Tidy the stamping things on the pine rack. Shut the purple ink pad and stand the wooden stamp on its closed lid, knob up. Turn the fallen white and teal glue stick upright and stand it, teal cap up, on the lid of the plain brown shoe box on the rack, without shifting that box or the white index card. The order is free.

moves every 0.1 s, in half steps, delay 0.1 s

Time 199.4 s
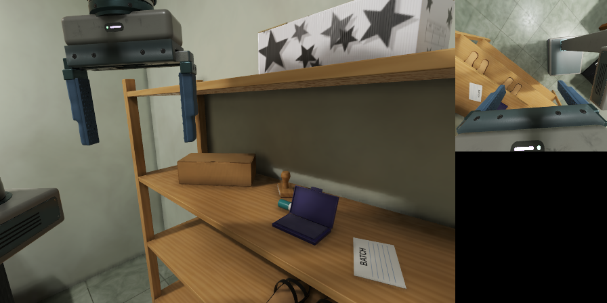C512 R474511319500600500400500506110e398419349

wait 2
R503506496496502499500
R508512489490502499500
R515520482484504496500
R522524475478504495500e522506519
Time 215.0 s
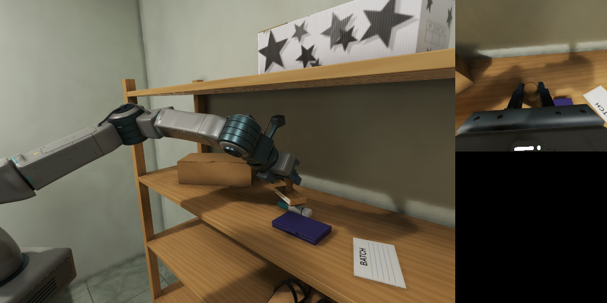C512 R539555398558561554569499427030e433515415

R471508401500478500500
R474508410500480502500
R481504433500484502500
R488504456500490500500
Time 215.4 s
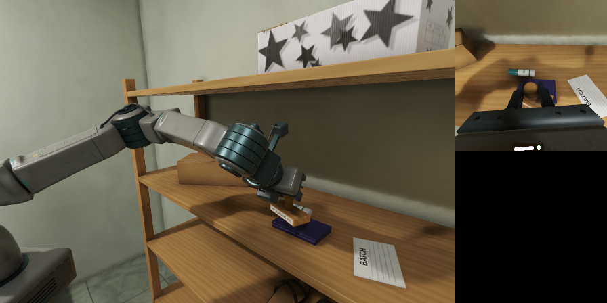C512 R533557376547562563580500440030e444515399

R493502479500496500500
hold
hold
hold
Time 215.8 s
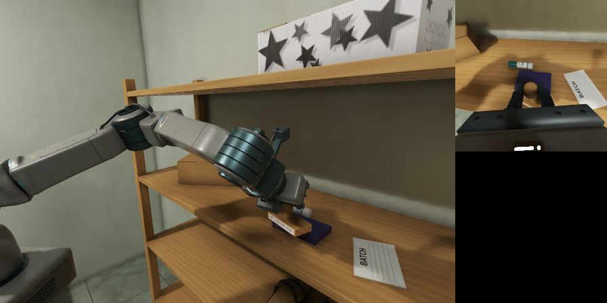C512 R532557372545562564582500442030e445515397

R511500511
R521504525
R534508545
R541512554
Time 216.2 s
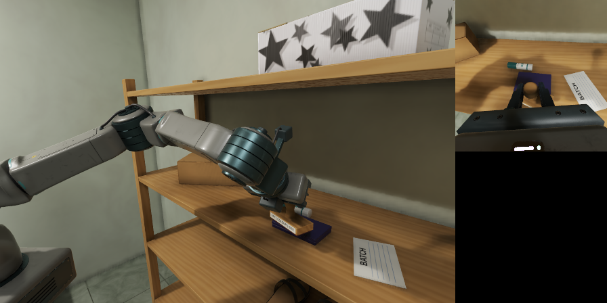C512 R534558374545562564582500442030e445516397

R538516549e505524511
R528522534
R514522516
R505520507
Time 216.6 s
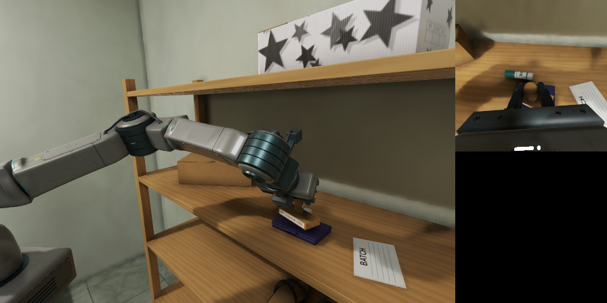C512 R541561383545562564582500442030e445520399

R500516500
R500512500
hold
hold
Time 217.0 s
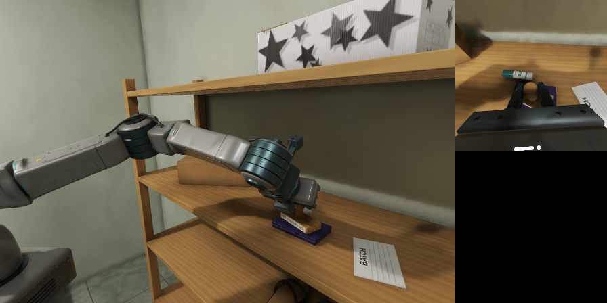C512 R542564384545561565582500442030e446521399

R500500500500500500500
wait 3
R500500500500500500536
hold
hold
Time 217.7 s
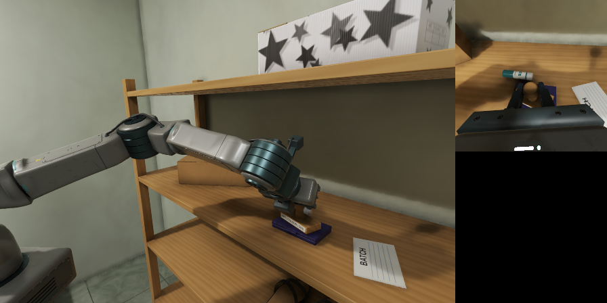C512 R542564384545561565582500442056e446521399

hold
R498498498
R493492491
R485482480498498500500
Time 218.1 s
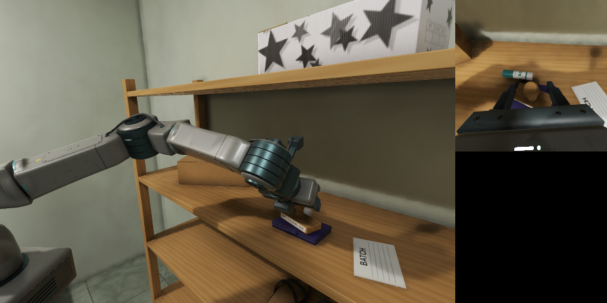C512 R541563384545561565582500442066e446521399

R474468468496498497500
R466460465492496497500
R461466473487490492500
R460478483479486489500
